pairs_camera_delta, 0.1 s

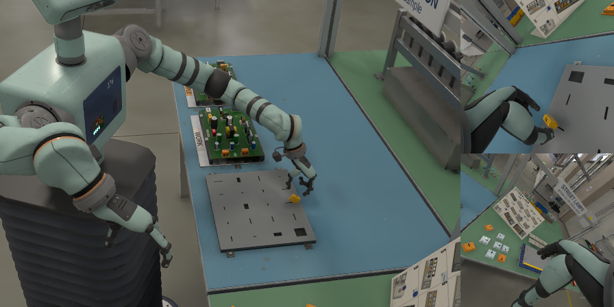R -148 154 817, -4 80 60, 96 19 -19, 81, tips 13 -10 103, 18 89 104, 3 90 105. L 198 107 1517, -28 77 58, -93 -37 5, 24, tips 13 -14 105, 13 -65 105, 5 -37 63. Base. Camera 1040, 4 -80 -60

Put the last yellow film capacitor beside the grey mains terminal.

R: position x=+0 y=+0 z=+0 | L: position x=+3 y=+2 z=+2 rotation rx=+3.6 ry=-15.7 rz=-8.1 grip=+1 thumb thumb_x=+0 thumb_y=+0 thumb_z=+0 index index_x=+0 index_y=+0 index_z=+0 middle middle_x=+0 middle_y=+0 middle_z=+0
